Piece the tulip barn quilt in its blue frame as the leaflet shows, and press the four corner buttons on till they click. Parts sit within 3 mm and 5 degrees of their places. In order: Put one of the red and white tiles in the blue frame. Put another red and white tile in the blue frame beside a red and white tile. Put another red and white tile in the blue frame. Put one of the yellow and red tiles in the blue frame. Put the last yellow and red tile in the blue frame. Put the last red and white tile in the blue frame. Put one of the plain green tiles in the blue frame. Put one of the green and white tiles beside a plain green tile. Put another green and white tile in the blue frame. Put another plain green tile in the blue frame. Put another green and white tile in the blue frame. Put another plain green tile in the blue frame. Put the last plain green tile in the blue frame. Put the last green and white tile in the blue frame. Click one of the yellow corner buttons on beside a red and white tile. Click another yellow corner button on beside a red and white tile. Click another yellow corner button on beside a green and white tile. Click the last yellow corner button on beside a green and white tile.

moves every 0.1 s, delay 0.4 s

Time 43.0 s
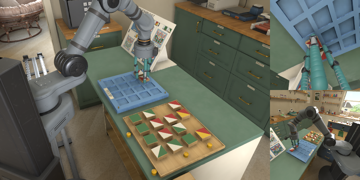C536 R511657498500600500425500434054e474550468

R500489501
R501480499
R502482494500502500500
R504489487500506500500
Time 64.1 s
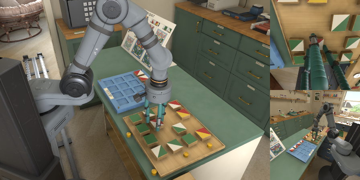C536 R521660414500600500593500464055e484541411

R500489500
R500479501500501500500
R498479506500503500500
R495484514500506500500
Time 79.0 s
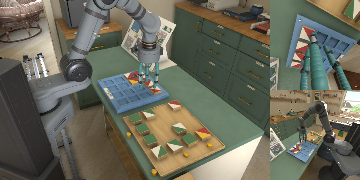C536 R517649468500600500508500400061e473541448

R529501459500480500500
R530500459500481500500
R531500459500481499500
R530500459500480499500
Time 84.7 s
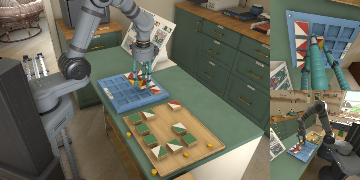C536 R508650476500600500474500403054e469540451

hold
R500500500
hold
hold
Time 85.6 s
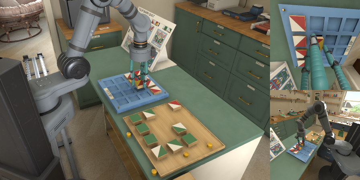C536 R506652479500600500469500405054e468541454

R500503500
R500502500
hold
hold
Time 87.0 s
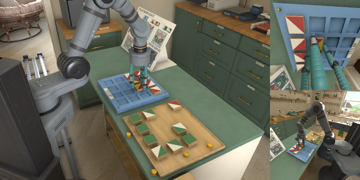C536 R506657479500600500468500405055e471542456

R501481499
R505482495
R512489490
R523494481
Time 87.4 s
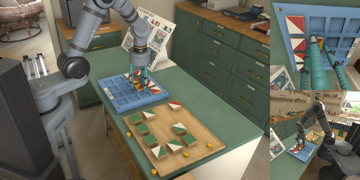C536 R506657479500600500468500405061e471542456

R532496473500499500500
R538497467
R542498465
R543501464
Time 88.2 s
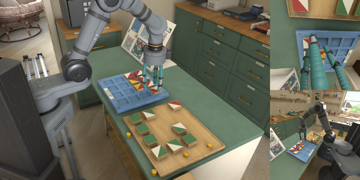C536 R524649463500600500469500405061e479543445

R516510488
R507508495
R502504499
hold
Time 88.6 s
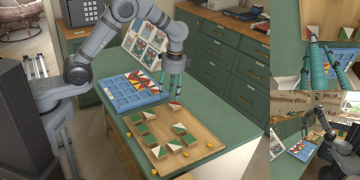C536 R541650448499600500470500405061e492549436

R499501500
hold
hold
hold
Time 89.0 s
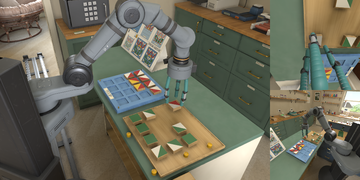C536 R546654445500600500470500405061e496552435

hold
R501504500
R502508499
R501511499
R500511499
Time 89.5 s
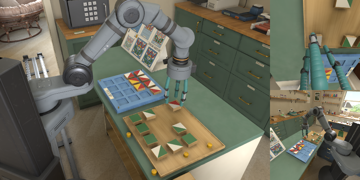C536 R546654445500600500470500405061e495552435

R500508500
R500504500
hold
R500500500
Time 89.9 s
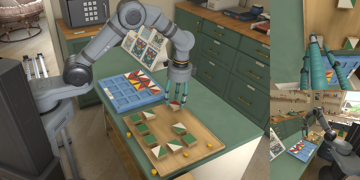C536 R546658444500600500470500405061e497553435

R500500500500500500484
hold
hold
hold
hold
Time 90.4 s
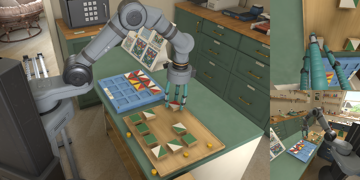C536 R546659444500600500470500405061e498554435

hold
R500498500
R500489500
R499479501
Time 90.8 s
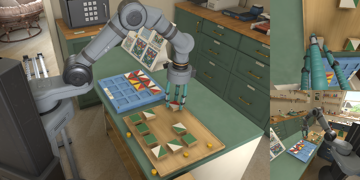C536 R546659444500600500470500405054e498554435

R494479503
R488484508
R476489516
R465492522
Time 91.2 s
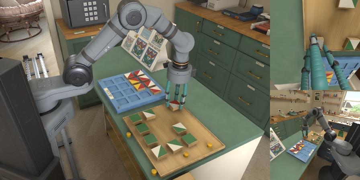C536 R546657444500600500470500405054e497553435

R457495526
R455499527499501501500
R457502526
R461503524500501501500
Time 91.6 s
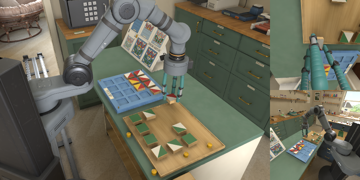C536 R540650448500600501470501405054e490548436

R472504517
R483506510
R493506504
R498504502
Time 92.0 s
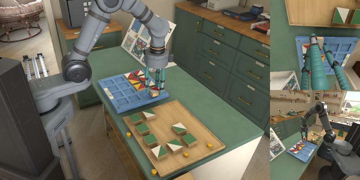C536 R521649460501600500469500405054e476541444

hold
R500500500
hold
hold
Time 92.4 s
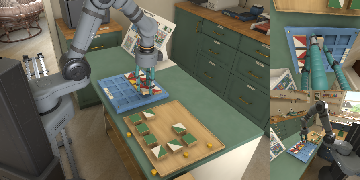C536 R513652465500600500469500405054e472540447

R500506500500499500500
R499511500500498500500
R499510500
R500506500
R500504500
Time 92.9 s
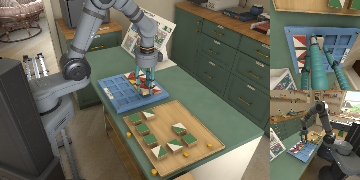C536 R513652465500600500469500405054e472540447

R500503500
R500502500
hold
hold
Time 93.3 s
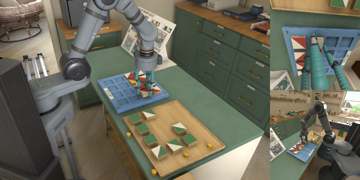C536 R512656465500600500470500404054e474541448

R500501500
R500502500
R500502500
R500501500500500500510
R500500500500500500506
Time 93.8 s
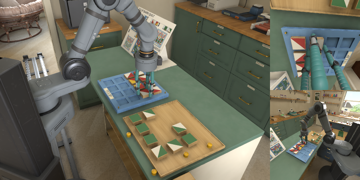C536 R512657465500600500470500405054e474542448

hold
hold
R500499500
R500490500
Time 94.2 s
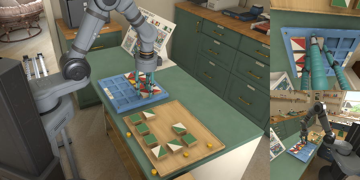C536 R512658465500600500470500405055e475542449

R500481499
R500482494
R499489486
R498494473e496493480
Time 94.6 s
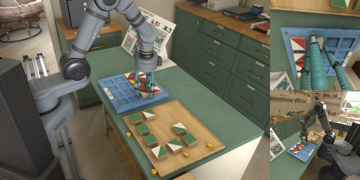C536 R512657465500600500470500405060e475542449

R497495462500501500500e496493474
R497497454
R497498451500501500500
R496499450499502501500
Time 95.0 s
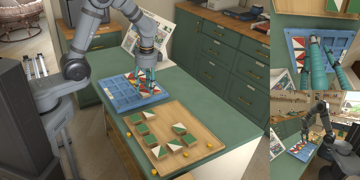C536 R512650461500600500470500404060e471539445

R496500449
R496501449
R497502450500501500500
R497504453500502500500
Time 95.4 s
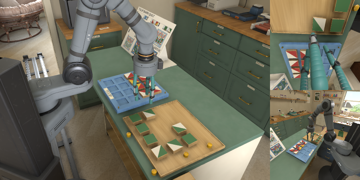C536 R511649441501600501469501405060e468536433

R497506458
R497509469
R498510482
R500507492
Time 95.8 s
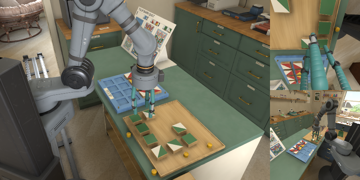C536 R509650419500600501467501406060e467535421

R500504498
R500502500
hold
hold
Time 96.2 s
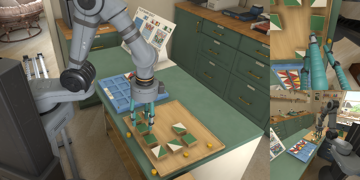C536 R508653407500600501466501406060e470535413

R499504502
R498508503
R498511502
R499512501
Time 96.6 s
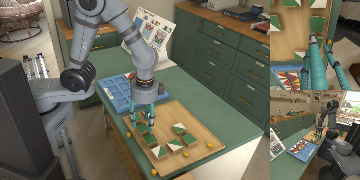C536 R508654407500600500466500406060e471536413

R500509500
hold
hold
R500500500500500500485
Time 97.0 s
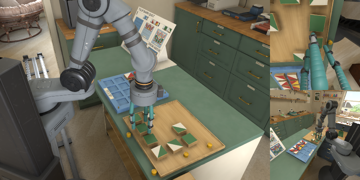C536 R507658408500600500466500406060e473536413

hold
hold
hold
hold
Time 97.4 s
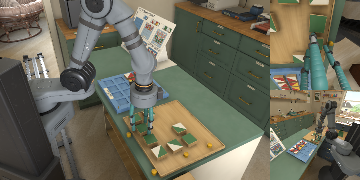C536 R507660408500600500466500406060e475537413

hold
R500498500
R500489500
R500480501
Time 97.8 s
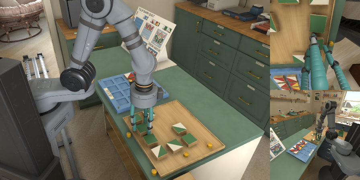C536 R507660408500600500466500406054e475537413

R498479506
R495484514
R492489527
R488492538
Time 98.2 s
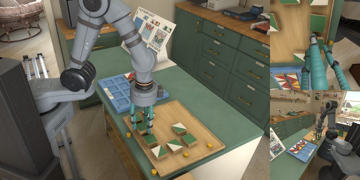C536 R507656408500600500466500406054e473536413

R485495546500499500500
R484498549500499500500
R484499550
R484500551
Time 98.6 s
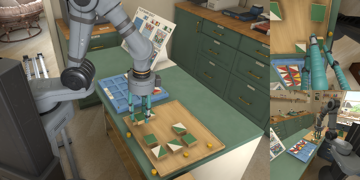C536 R505650416500600500466500406054e465534417

R484500550
R484500550501499500500
R484500551
R484500551
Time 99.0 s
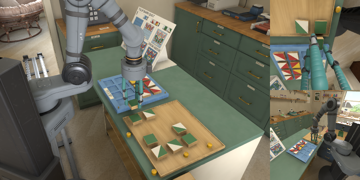C536 R498649438500600499467499406054e458533429

R483500550
R484500550
R484501550501499500500
R484501549
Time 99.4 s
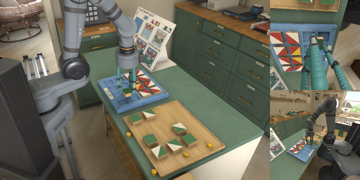C536 R491649460500600499468500405054e453534441

R485502547
R487503542
R490505530
R495506518
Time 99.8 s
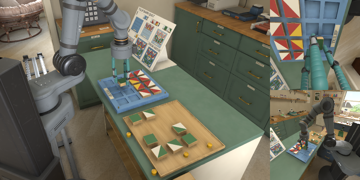C536 R484649482500600499468499405054e451535454

R498505508
hold
R500501499
R501501499
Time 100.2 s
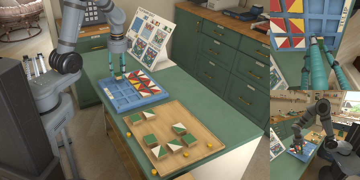C536 R479651498500600499468499405054e449538465

hold
hold
hold
R500506500500501500500
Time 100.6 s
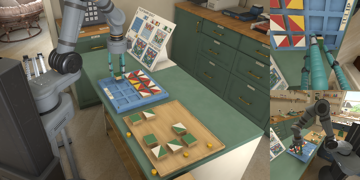C536 R478652499500600500468500405054e450538467

R501511500
R501510500500501500500
R500506500
R499503500
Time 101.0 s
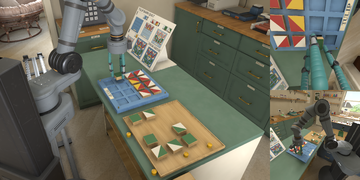C536 R478652499500600500468500405054e450539467

R499502500
R500502500
hold
hold
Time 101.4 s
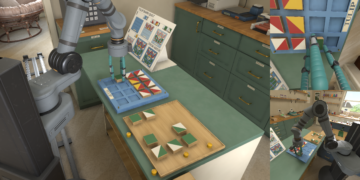C536 R479656499500600500467500406054e452540469

hold
R500501500
R500503500
hold
R500501500500500500510
R500500500500500500507
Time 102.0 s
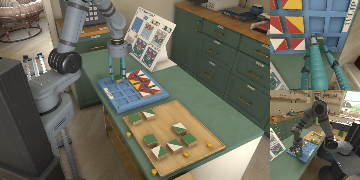C536 R479657499500600500467500406054e452540469

R500500500
hold
R500498500
R500489500
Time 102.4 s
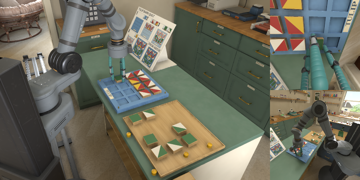C536 R479658499500600500467500406055e452540470

R501481499
R503483494500502500500
R506489487500505500500
R513494476500509501500
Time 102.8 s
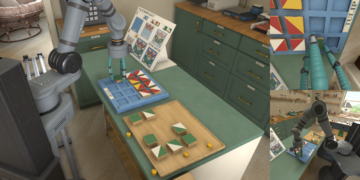C536 R479657499500600500467500406061e452540469

R519496465500513501500
R522497458499516500500
R524498454499517500500
R524499454500517500500
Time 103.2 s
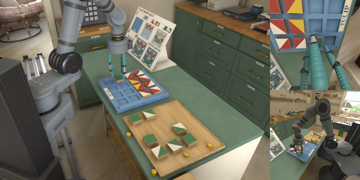C536 R480651496501600500464501407061e450538464

R524500454500518500500
R524500453499518500500
R524500453499517500500e516500476
R524500454499517500500
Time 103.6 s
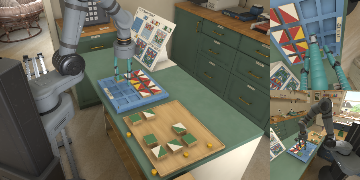C536 R489649479500600500444500417061e453536454

R524500454499517500500
R524500454499517500500
R524500454499518500500
R524501453499518500500
